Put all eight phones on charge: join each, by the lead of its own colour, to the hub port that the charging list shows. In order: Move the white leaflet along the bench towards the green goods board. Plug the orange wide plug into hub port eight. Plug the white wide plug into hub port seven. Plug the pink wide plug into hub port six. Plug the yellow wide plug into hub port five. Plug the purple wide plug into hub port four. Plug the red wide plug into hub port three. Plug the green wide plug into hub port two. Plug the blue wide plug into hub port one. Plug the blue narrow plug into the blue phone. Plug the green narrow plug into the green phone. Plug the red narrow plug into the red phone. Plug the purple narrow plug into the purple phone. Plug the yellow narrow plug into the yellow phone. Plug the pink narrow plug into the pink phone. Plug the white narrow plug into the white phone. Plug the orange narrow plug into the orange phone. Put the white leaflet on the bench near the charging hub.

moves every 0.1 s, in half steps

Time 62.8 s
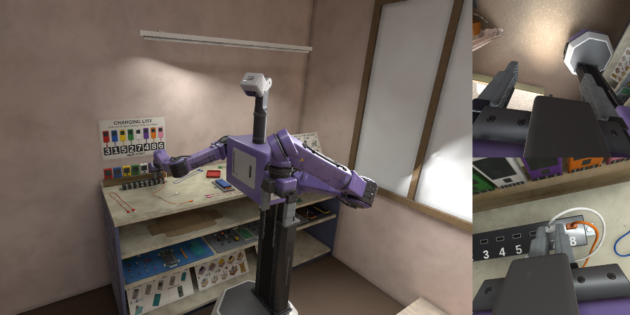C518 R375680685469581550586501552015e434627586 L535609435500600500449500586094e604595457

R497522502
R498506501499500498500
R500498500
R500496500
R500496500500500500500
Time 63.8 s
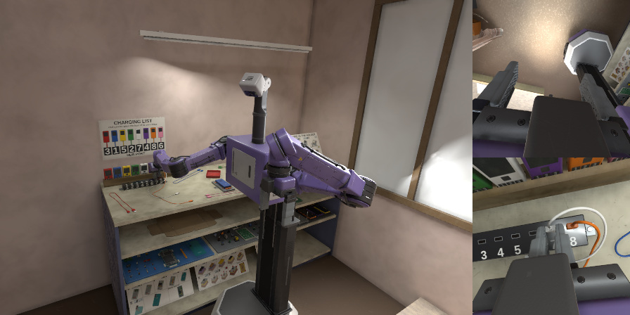C518 R374681685469581550586501552025e434627586 L535608435500600500449500586094e604595457

hold
hold
R502500499
R505490494
R509474486
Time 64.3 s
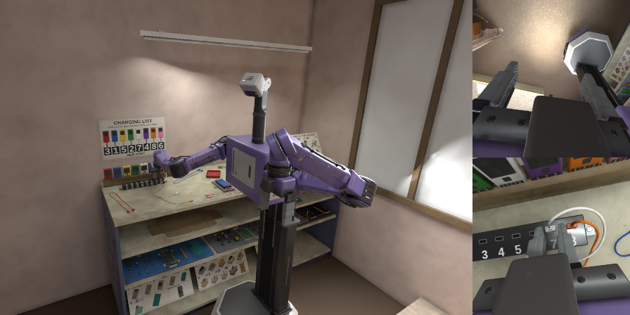C518 R375680685469581550586501552021e434627585 L535608435500600500449500586094e604595457

R516456475
R524446469499500498500e512474466
R539452468494502495500
R555466471490502490500
R581486474480506483500
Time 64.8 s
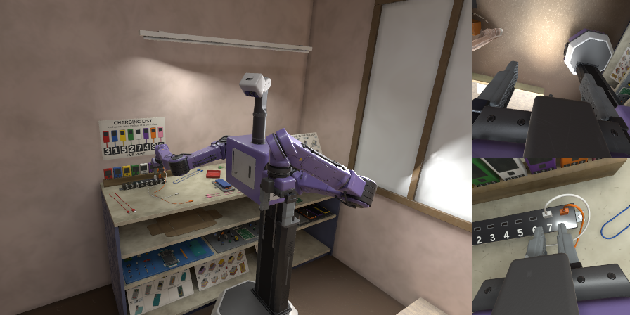C518 R381671679471583548586501551021e436621578 L535609435500600500449500586094e604595457

R605500476471508479521
R626508475460514477500
R637512472453516478500
R641512468443522481500
R642512465436526486500
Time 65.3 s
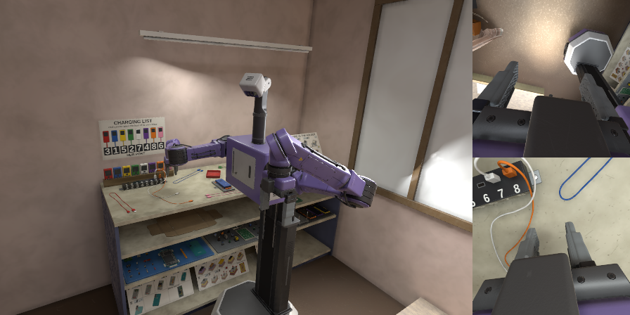C518 R407671673487596524590501543042e434607579 L535609435500600500449500586094e604595457

R641510464431532492500
R638508463429536499500
R635504463424544505500
R632502463423552511500
R629502465422560516500
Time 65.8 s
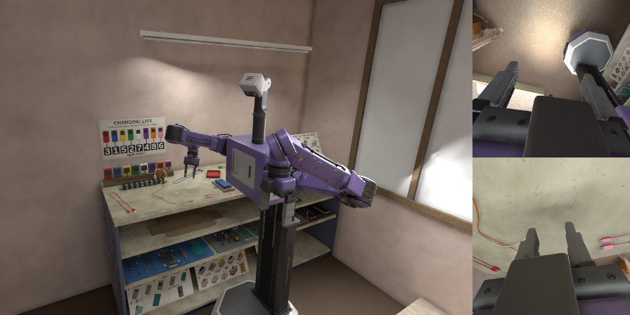C518 R434672666488597480598515516042e427585604 L535609435500600500449500586094e604595457

R627500466426566521500
R625498470431572522500
R625498473437574520500
R624498479448574514500
R625500483456572508500
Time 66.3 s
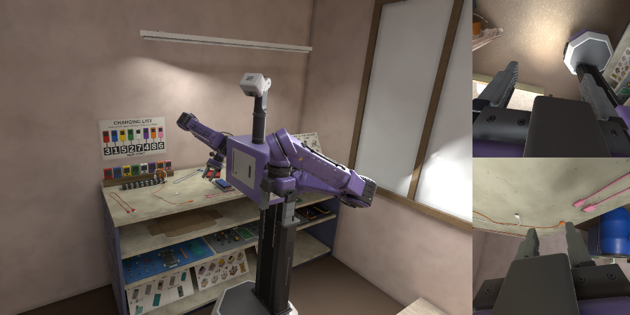C518 R464672659451571450584523450042e436581652 L535608435500600500449500586094e604595457

R628502483464568502500
R626504485469564496500
R620504487474556489500
R606504490481548484500
R580504492488534487500
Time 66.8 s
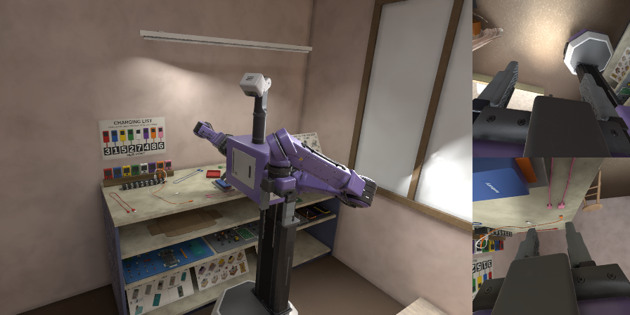C518 R488673656432562462554507416042e454598678 L535608435500600500449500586094e604595457

R554504495493522490500
R528502497496512495500
hold
hold
hold
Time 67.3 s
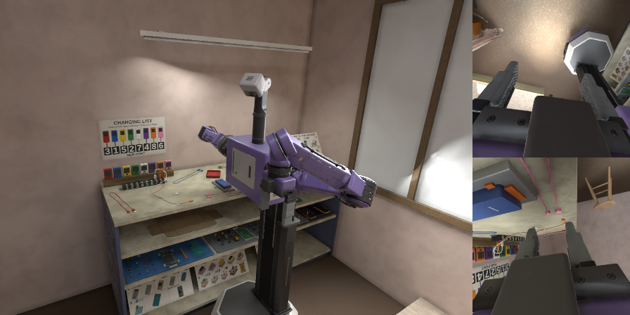C518 R498673655430564469541500409042e460604682 L535608435500600500449500586094e604595457

B501500500
B509500499
B524500499
B540500499
B551500499
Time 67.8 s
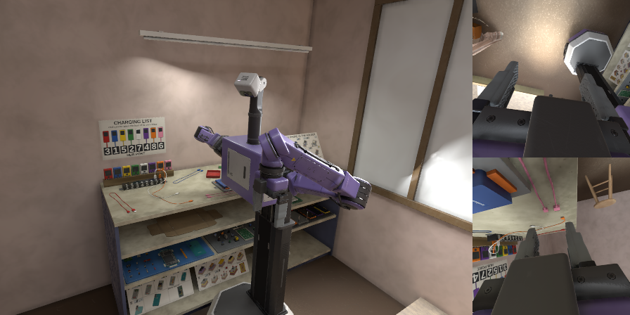C518 R489673650430564468541500409042e453604677 L526608430500600500449500586094e597595453

B555500499
R497500500 B551500499
B539500500
B523500500
hold
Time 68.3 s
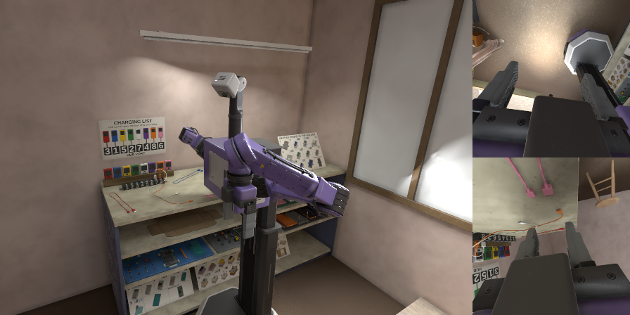C518 R471673640430565469541500409042e434604666 L507609419501600500449500586094e578595441

hold
hold
hold
hold
R496524498500498500480
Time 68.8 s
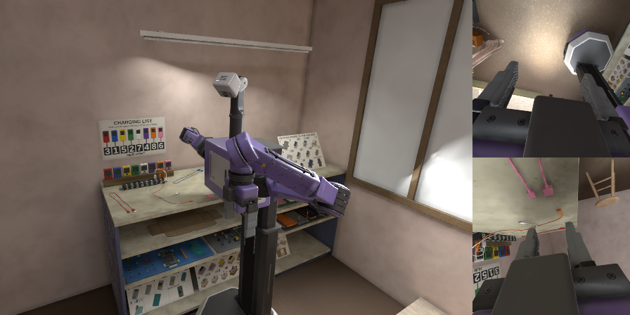C518 R471673640430564469541500409042e434604666 L508609420500600500449500586094e578595441

R498548497
R491568492500496500500
R482572486
R481562484500498497500
R485550486
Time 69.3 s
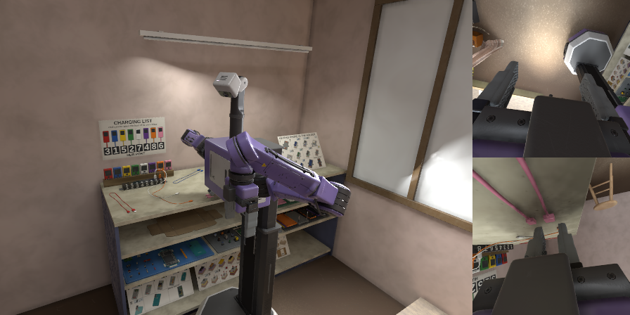C518 R469687638431564467543500410022e436608667 L508608420500600500449500586094e578595441

R494532495
R499522498
hold
hold
R500504500502500499478
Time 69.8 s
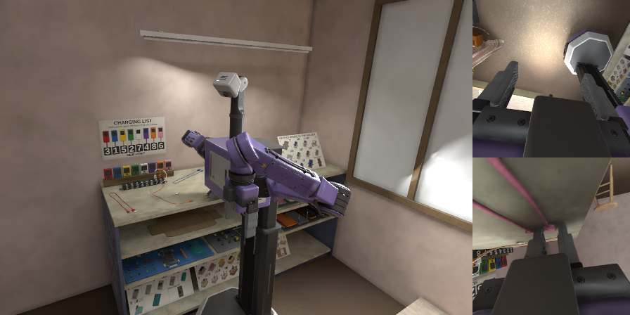C518 R468690637431564467543500410021e437609668 L508609420500600500449500586094e578595441

hold
hold
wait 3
R500490500
R498476501
R498452501
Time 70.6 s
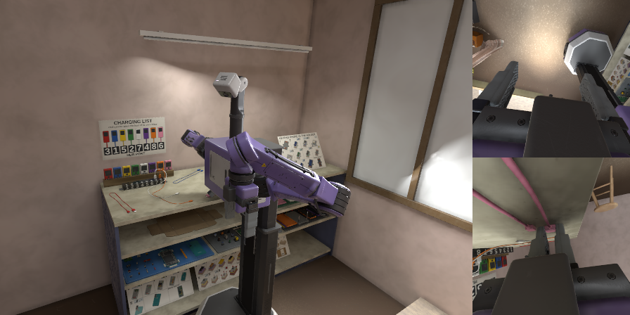C518 R468688637431565468543500410015e436609667 L508608420500600500449500586094e578595441

R496440501500498500500
R484442502504492502500
R468456507511486504500
R444472515521474504500
R423484521530464503500
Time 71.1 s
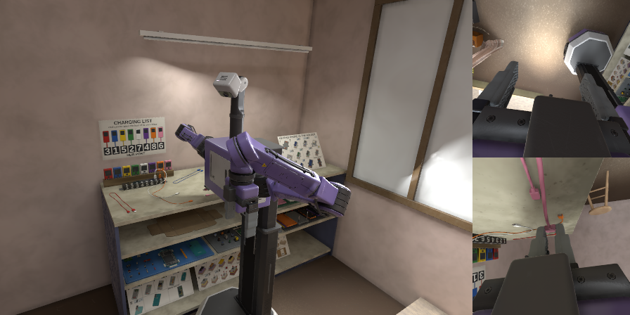C518 R462678639434567466552508415015e428599662 L508608420500600500449500586094e578595441

R408490524538452501500e424402412
R401492528543444500500
R397494530548440497500
R399494532551436491500
R399494532556434488500
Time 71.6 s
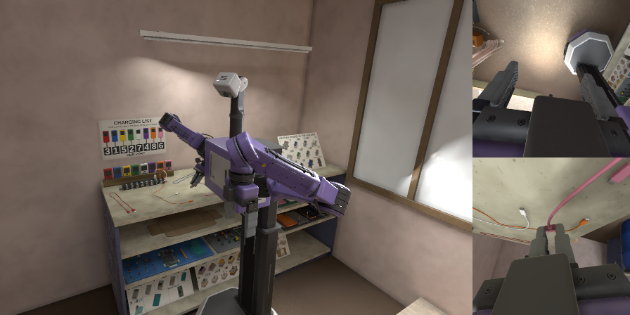C518 R440676645452581466583529452015e411580638 L508608420500600500449500586094e578595441

R398494535559432485500
R398494537562432483500
R397494540567434482500
R396492541570436482500
R394490543571440484500
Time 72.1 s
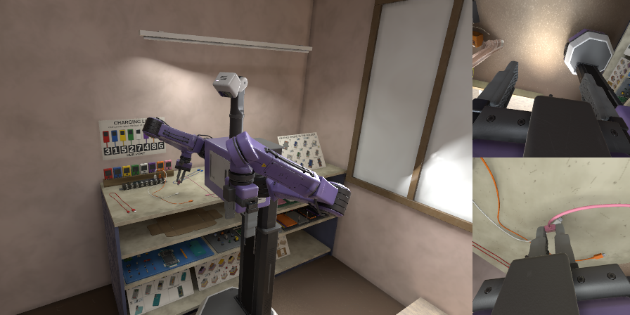C518 R418675654476597491596525514015e402579596 L508609420500600500449500586094e578595441

R393488544570448490500e518564341
R391486545568454494500e525570368
R388484545564464499500
R387484546561474504500
R385482544554482509500
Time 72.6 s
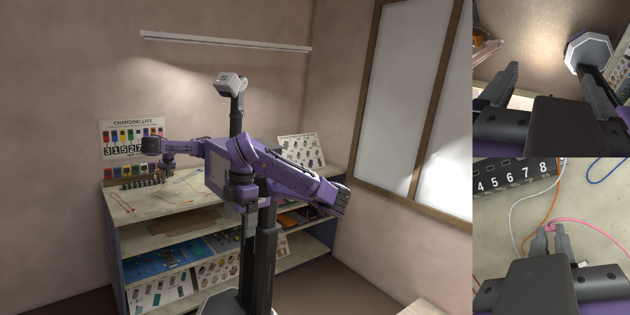C518 R394672663477592532587505549015e407594568 L508609420500600500449500586094e578595441

R387482543550490513500
R397484540542494516500
R411490538535500516500
R430502540524500512500
R445516544516502508500e489548521
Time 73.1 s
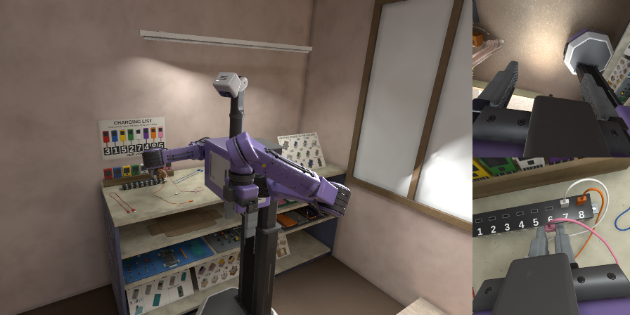C518 R374671672468578554585499552015e409608562 L508609420500600500449500586094e578595441

R461528547e481546537
R469532546
R479528541
R486520531
R493512518
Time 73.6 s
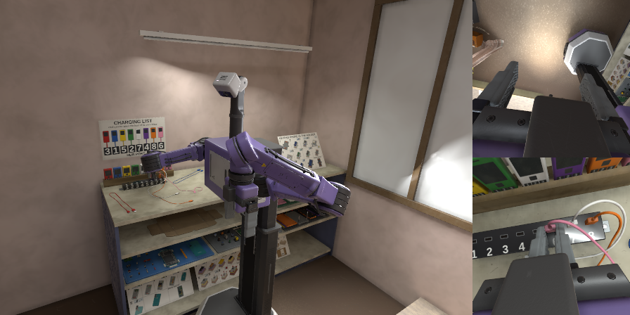C518 R368677680467576556586499552015e405615569 L508608420500600500449500586094e578595441

hold
hold
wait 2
R501504504
R502508506498500501500
R502510506
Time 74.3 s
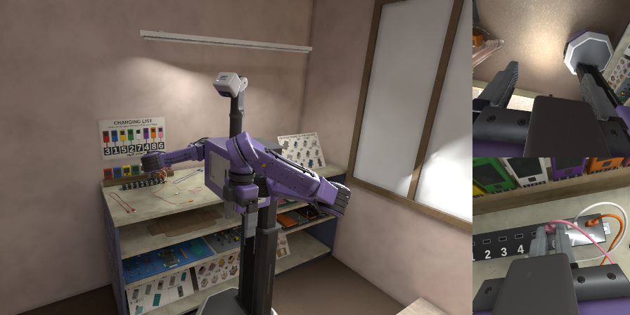C518 R368678681467576556586499552015e405616571 L508609420500600500449500586094e578595441

hold
R501506502
R500508500
R500514500499500498500
R498520501
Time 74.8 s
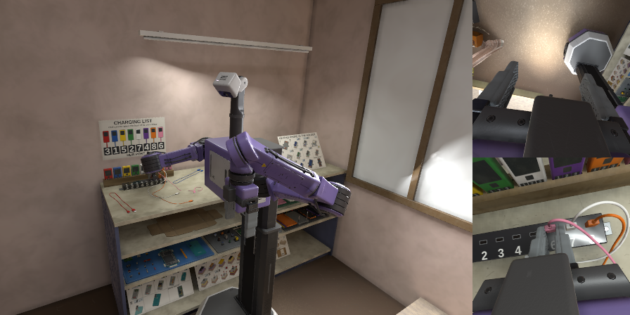C518 R368680681467577555586500552015e405617571 L508609420500600500449500586094e578595441

R500524503
R500526503496500498500
R500524503
hold
R498506501499500498500
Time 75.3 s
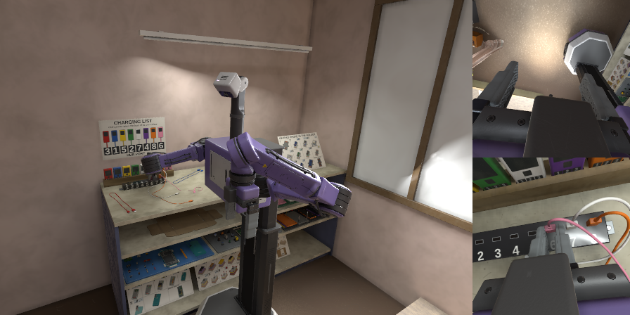C518 R368682681467577555586500552015e404618572 L509609419500600500449500586094e578595441

R500498500502500499500
R500496500
hold
hold
hold
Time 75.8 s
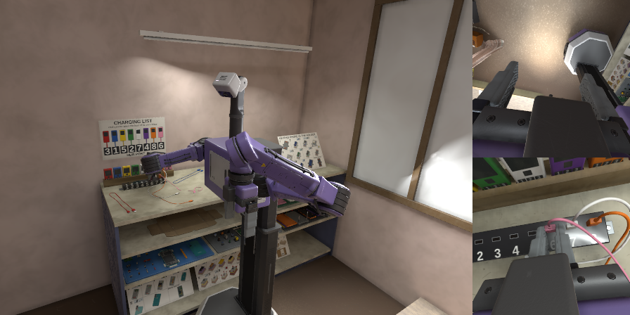C518 R368682681468577555586499552015e405618572 L508609420500600500449500586094e578595441

R500494500501500502500
hold
hold
R500496500501500502510
R500496500501500502506
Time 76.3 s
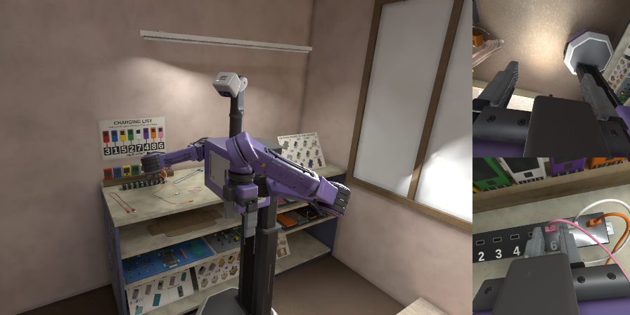C518 R368681681467577555586499552025e405618572 L508608420500600500449500586094e578595441

R503498498
R507490492
R509478486e509490478
R513460475e513478468
R519448468502498499500
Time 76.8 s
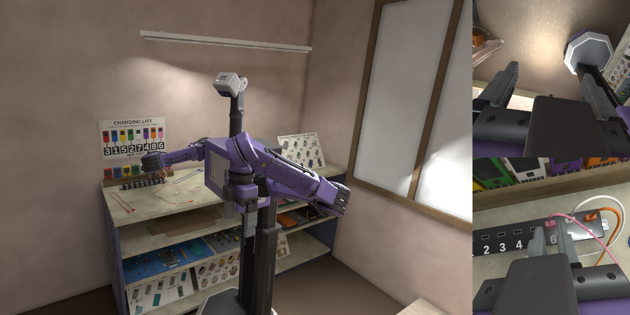C518 R370677678467576555586499552021e406616569 L508608420500600500449500586094e578595441

R519448468501490494500
R511456474503480490500
R501466484506464481500
R491468494509450476521
R486460498513436470500e489484518
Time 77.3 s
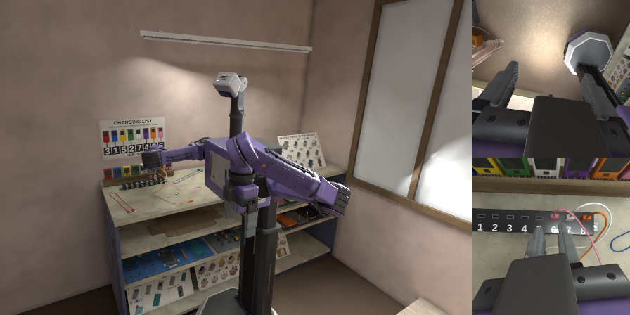C518 R371668674464578551570488570038e407610565 L508609420500600500449500586094e578595441

R484448499514430469500e487478520
R486436498514426469500e488464524
R485426496515424471500e487452522
R485420496518424474500
R483418498519424476500
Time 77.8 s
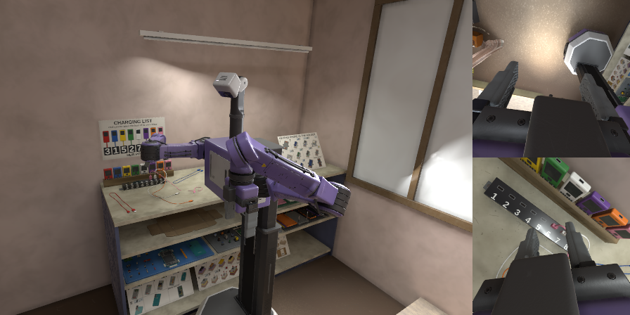C518 R367653673456582538518467593042e405602569 L508609420500600500449500586094e578595441

R484420499521424479500
R486422498521422479500
R486428498524422482500
R486436498524422485500
R486450498525422486500
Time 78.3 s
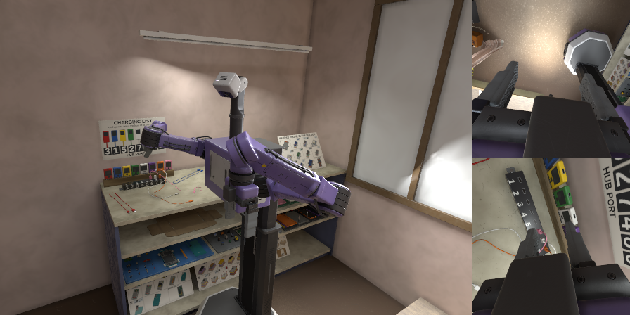C518 R364637673450583524460453579042e404587576 L508609420500600500449500586094e578595441

R485462496526422488500
R485474496526422491500
R485484496528422494500
R486488498528422497500e506458541
R485490496529422498500
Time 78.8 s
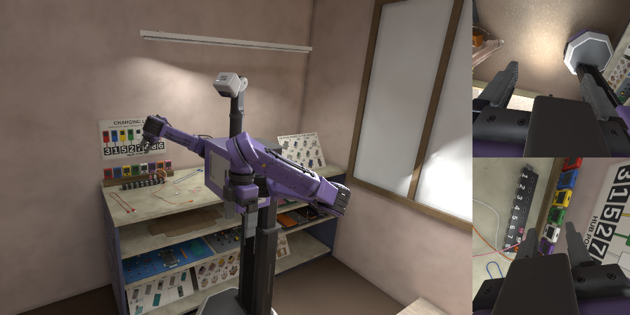C518 R361632672445583510423445532042e406575584 L508608420500600500449500586094e578595441

R486490498528422501500
R485492496530422503500
R486492498532424506500
R485494496532424509500
R486500495530424510500
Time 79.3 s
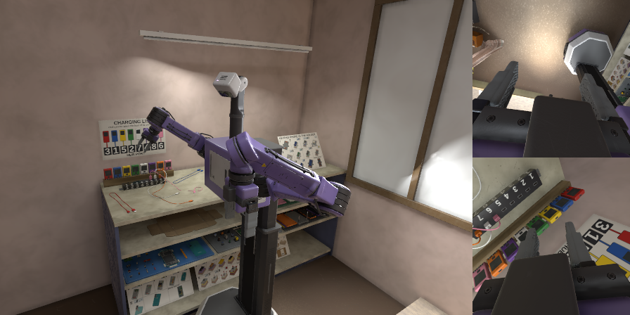C518 R358630671441581495423442471042e409566594 L508609420500600500449500586094e578595441

R488510497531424511500
R488526497534426515500
R486538498533426517500
R485548496533428520500
R486554498534428522500
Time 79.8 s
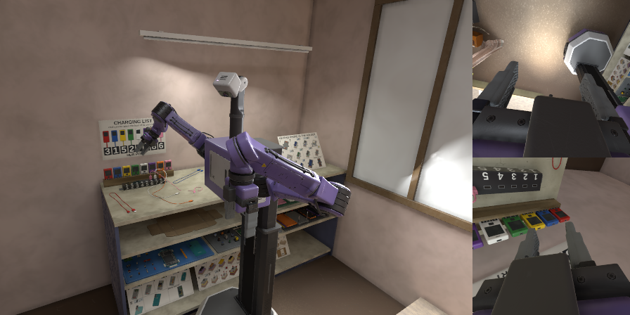C518 R355637670439577480461449424042e412561607 L508609420500600500449500586094e578595441

R488560497534430525500
R488562497535430526500
R488560497533430527500
R488556497536430531500
R488550497535432533500
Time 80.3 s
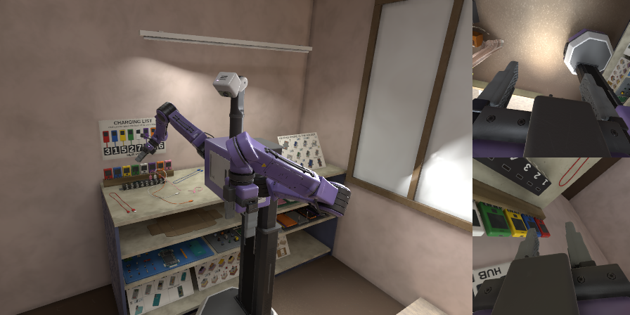C518 R352650670438571466517470406042e413564623 L508609420500600500449500586094e578595441

R488542497534434535500
R489528498531442534500
R492516499527450529500
R494506499521462524500
R496502498514474515500
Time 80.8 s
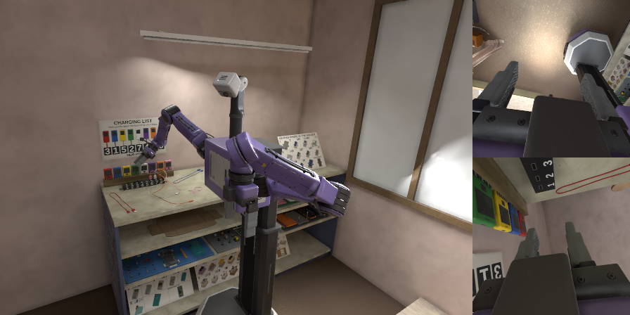C518 R350655669438565456556497417042e416568635 L508608420500600500449500586094e578595441

R497500500506488508500
R499500498502496503500
hold
hold
hold
B499500500
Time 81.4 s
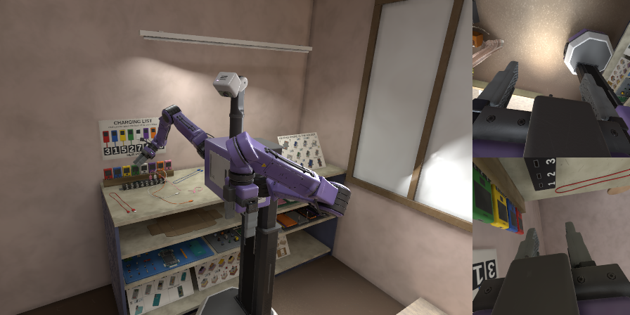C518 R349655669438564455559500419042e417568637 L508609420500600500449500586094e578595441

B494500500
B488500500
B481500500
B475500500
B468500501
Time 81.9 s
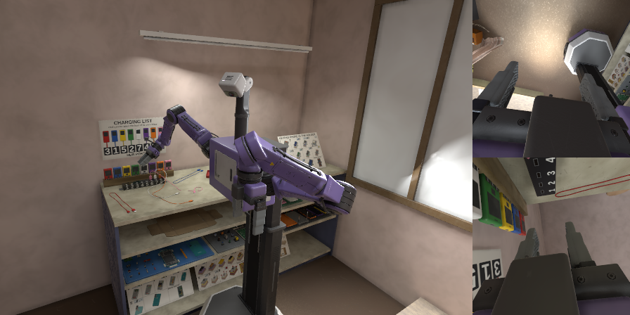C518 R357655674438564455559500419042e423568640 L515609424500600500449500586094e584595445

B462500501
B456500501
B450500501
B445500501
B441500501
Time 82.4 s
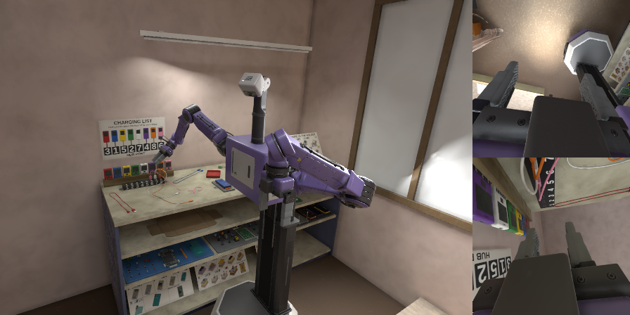C518 R377655685438564455559500419042e442568652 L537609436500600500449500586094e604595457

B437500500
B432500501
B429500501
B426500501
B424500500
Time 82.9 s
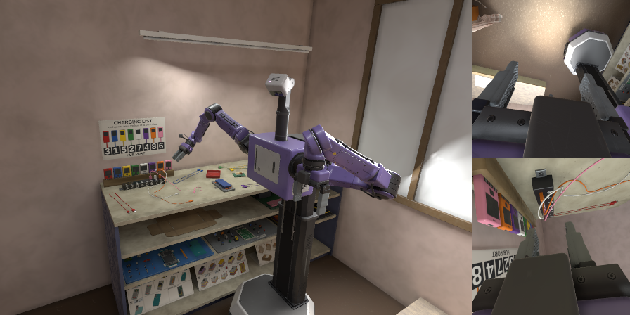C518 R407655703438564455559500419042e471568669 L567609455500600500449500586094e633595474

B423500501
B422500501
B421500501
B421500501
B422500501
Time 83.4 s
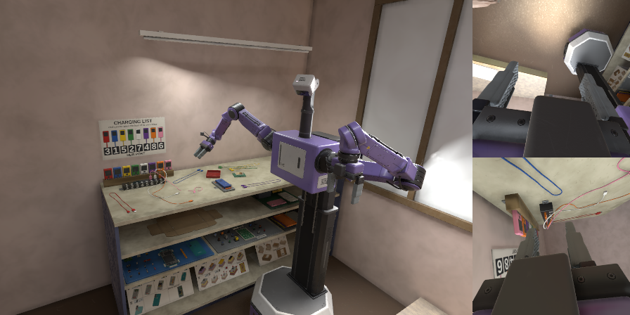C518 R441655723438564454559500420042e505568689 L602608475500600500449500586094e668595495

B423500501
B425500501
B428500501
B431500501
B434500500
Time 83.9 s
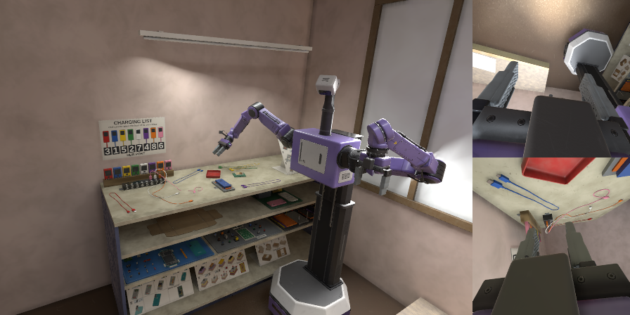C518 R470655740438564454560500420042e537568708 L631608492500600500448500586094e700595514

B438500500
B443500500
B448500501
B453500501
B458500501
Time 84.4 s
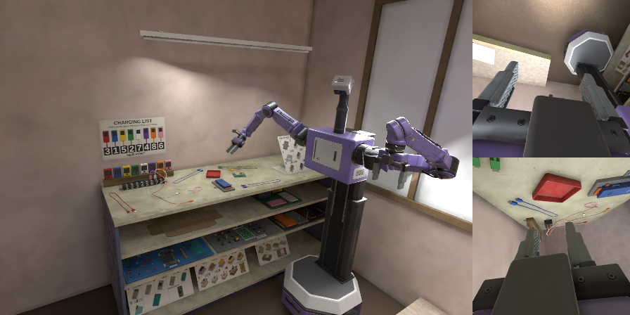C518 R496655756438564454560500420042e561568723 L658608508500600500448500586094e725595529

B464500500
B471500500
B477500500
B484500500
B491500500
